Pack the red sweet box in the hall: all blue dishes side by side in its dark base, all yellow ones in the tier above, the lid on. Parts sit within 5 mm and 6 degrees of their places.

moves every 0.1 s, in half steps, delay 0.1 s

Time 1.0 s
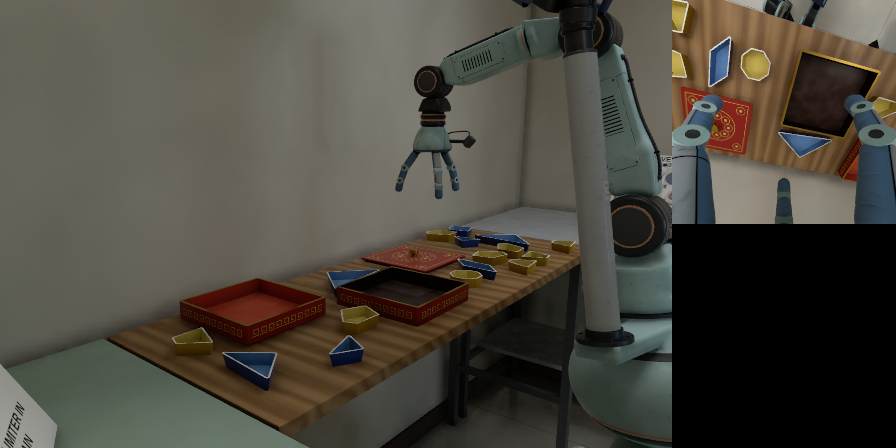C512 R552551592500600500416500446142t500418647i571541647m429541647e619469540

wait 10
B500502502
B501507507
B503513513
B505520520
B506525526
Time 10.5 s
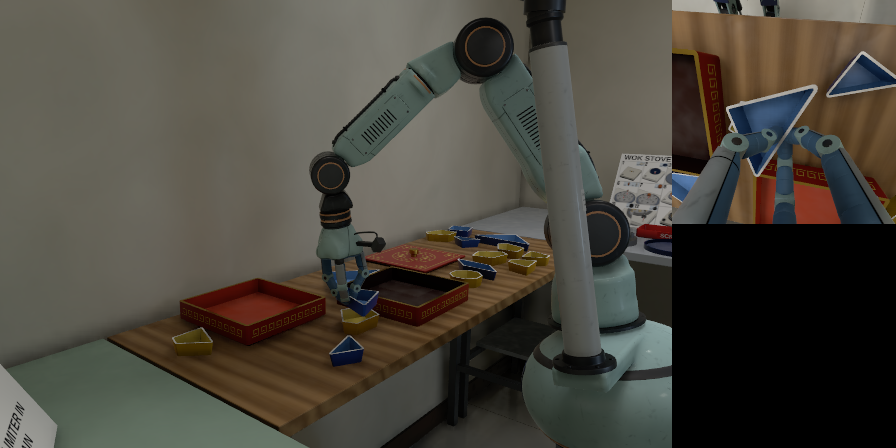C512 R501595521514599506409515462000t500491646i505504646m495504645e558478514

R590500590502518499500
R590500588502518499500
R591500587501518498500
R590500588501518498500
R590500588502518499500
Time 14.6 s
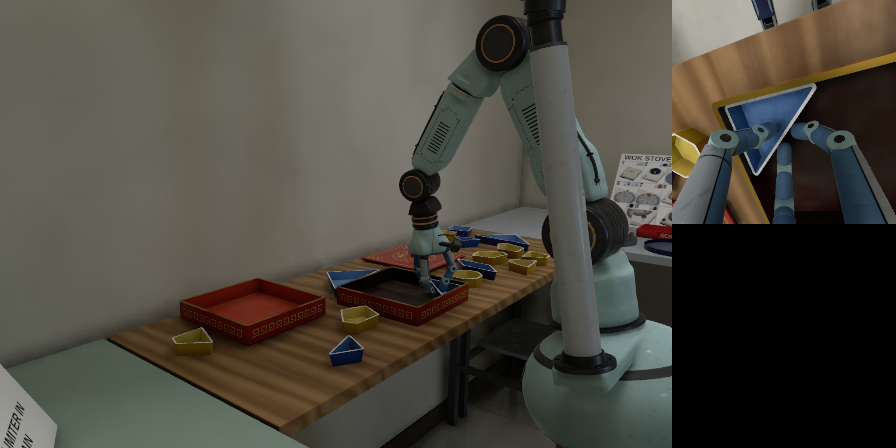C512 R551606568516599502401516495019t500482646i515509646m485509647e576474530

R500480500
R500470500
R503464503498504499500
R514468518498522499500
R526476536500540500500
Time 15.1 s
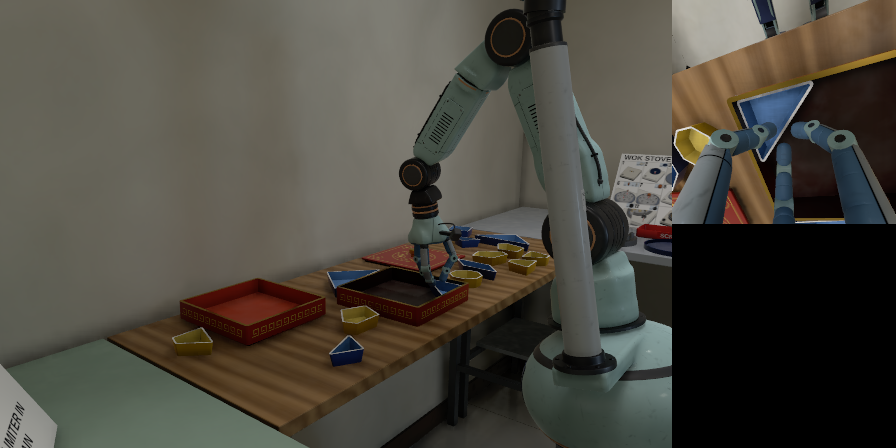C512 R552599570516599500401516502020t500482646i516509646m485509647e581471527

R536486551500558500500
R542496559500568500500
R547500564500574500500
R547500564500574500500
R547500564500574500500
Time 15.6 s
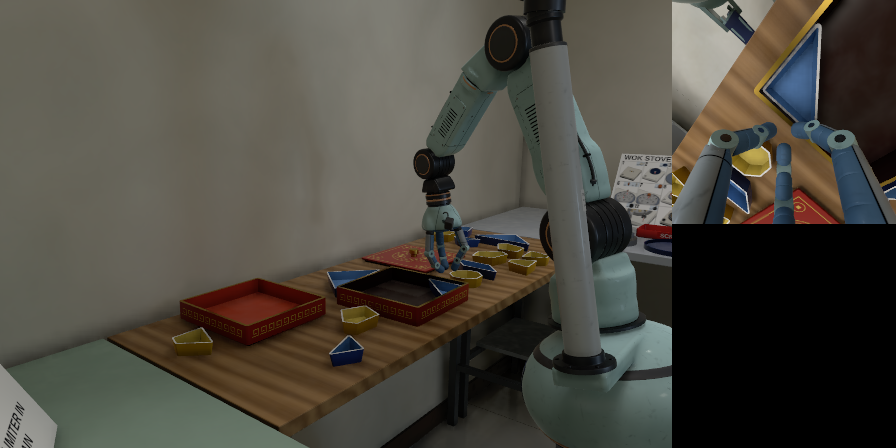C512 R564597586512599490422516560020t500482646i516509646m485509647e582474535

R545500562501570498500
R547500562501572498500
R545502562500572500500
R547500562502572501500
R547500562502570499500
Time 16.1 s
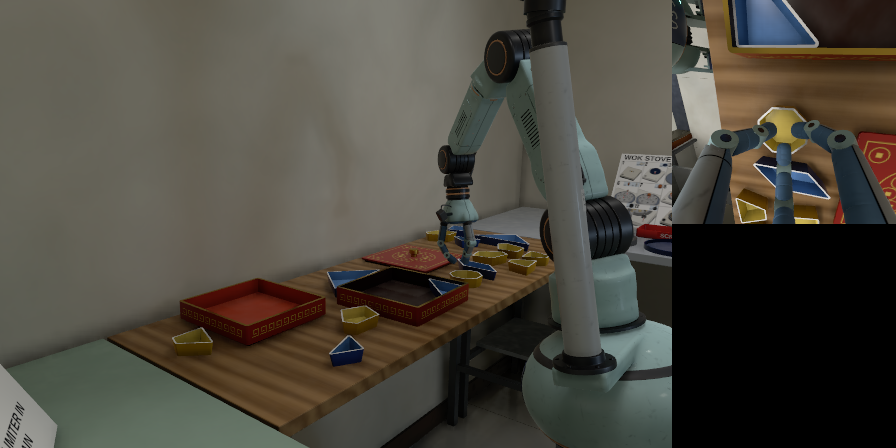C512 R577597603503599484479516596020t500482646i516509646m485509647e586478547

R545500562501572498500
R545500562500572500500
R546500560502570501500
R547502558502570499500
R540502552502562499500
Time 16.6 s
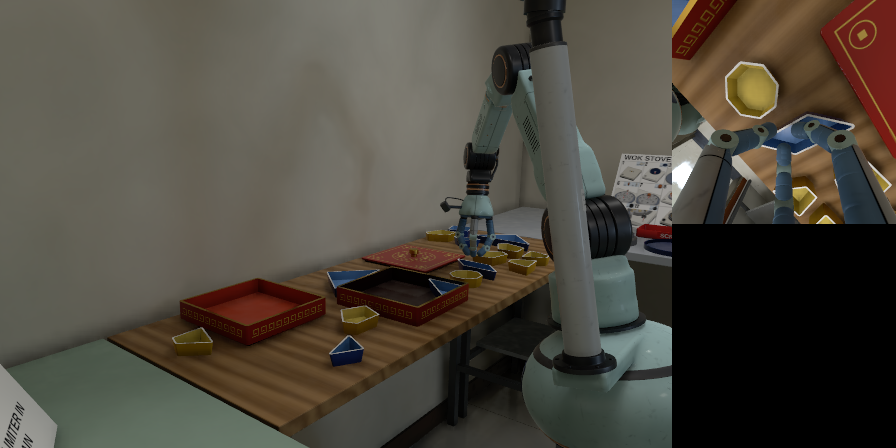C512 R590597620493599486545516588020t500482646i516509646m485509647e592484557

R530504541502550501500
R523508529500536500500
R516510519500522500500
R506508508
hold
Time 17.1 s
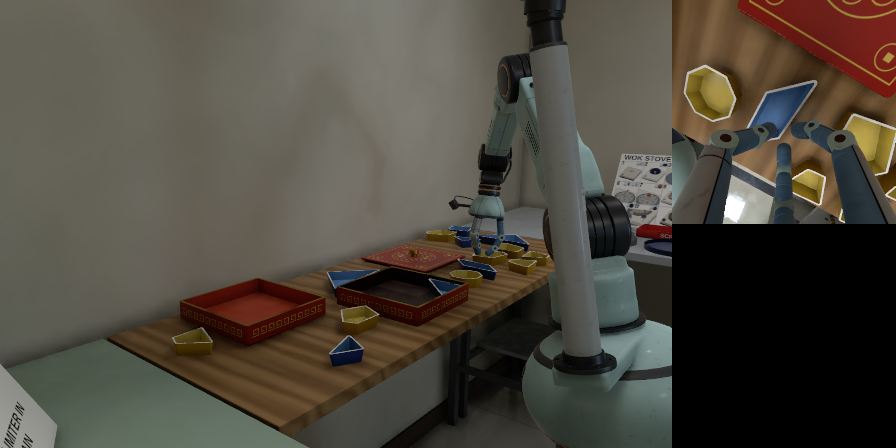C512 R595599627488599488569516571020t500482646i516509646m485509647e596487562

R500500500
hold
hold
R500500500500502500500
R500504500
R501510502
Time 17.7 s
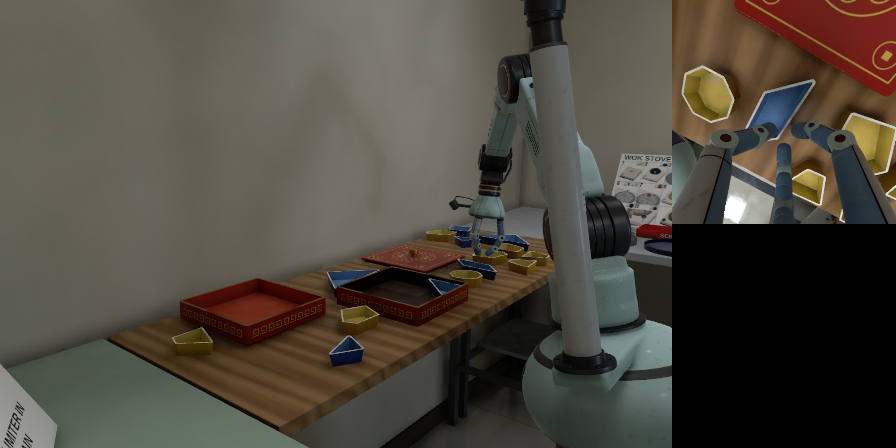C512 R595599627488599489569516570020t500482646i516509646m485509647e596487562

R501516502
R502522501
R502528501
R500532500
R500528500
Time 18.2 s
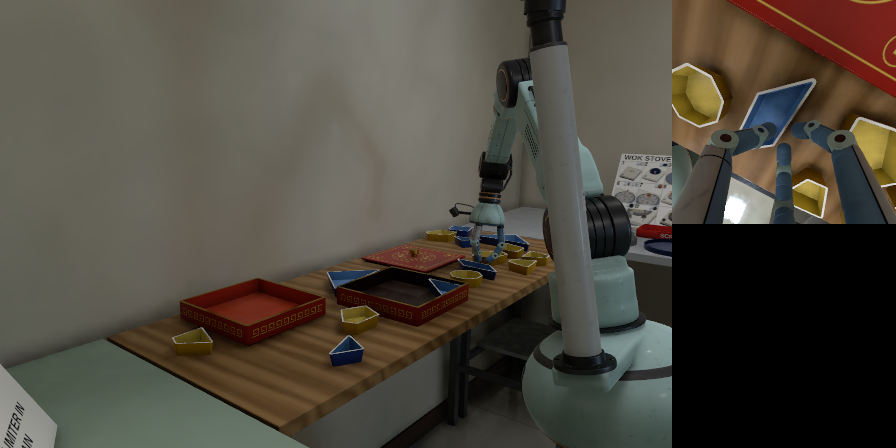C512 R596606627488599489569516570020t500482646i516509646m485509647e596490565

R500522500
R500512500
hold
hold
Rt500505500i496498500m504497500
hold
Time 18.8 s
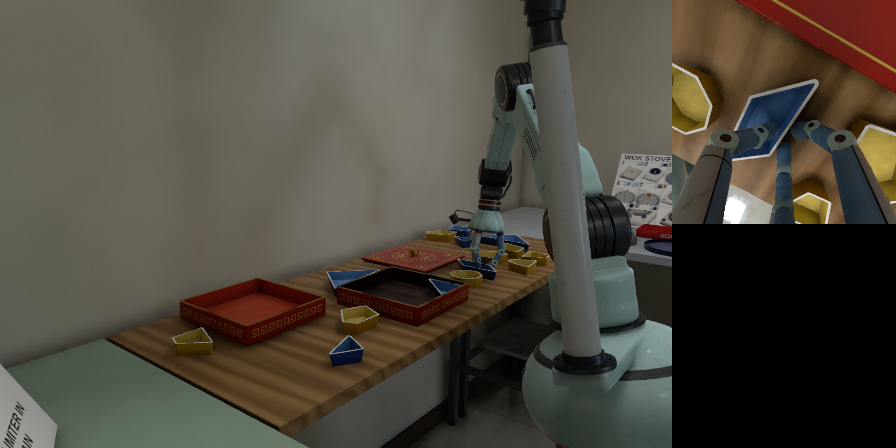C512 R596609627488599489569516570020t500482646i516509646m485509647e596491567

Rt500505500m504497500
Rt500505500i496498500m505498500
Rt500505500i496498500m505498500
Rt500505500i496498500m505498500
Rt500499500i496497500m500499500
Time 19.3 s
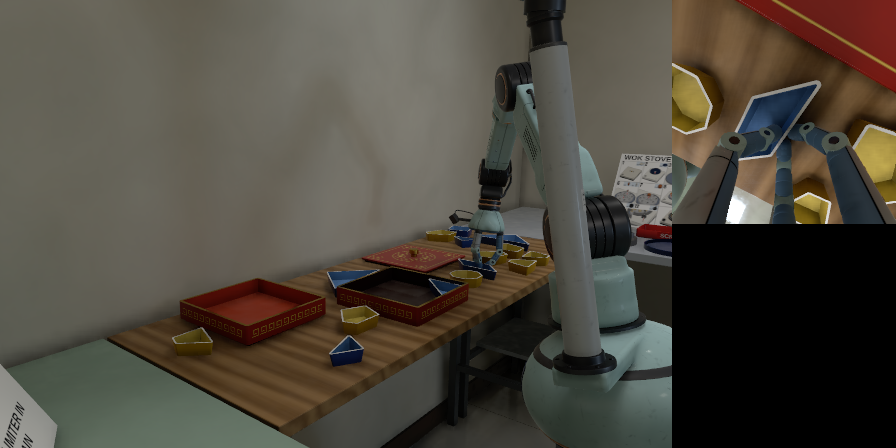C512 R596609627488599489569516570006t500489647i510506647m491506647e596491567

Ri496497500
Rt500499499i495497500
Rt500503499i498498499m503498499
Rt500511495i490493493m513493493
Rt500518490i481488485m522488485
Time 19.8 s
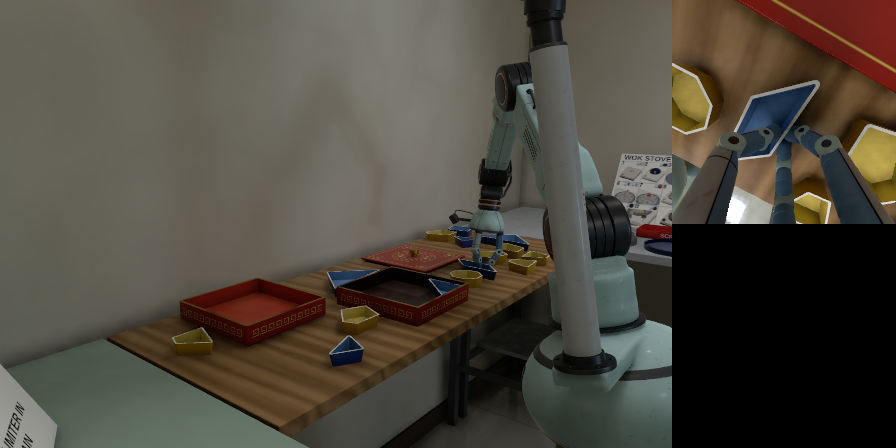C512 R596609627488599489569516570004t500488647i506505647m492505647e596491567

Rt500522486i475485478m525485479
Rt500521487i476485480
hold
hold
R497484497501494498500
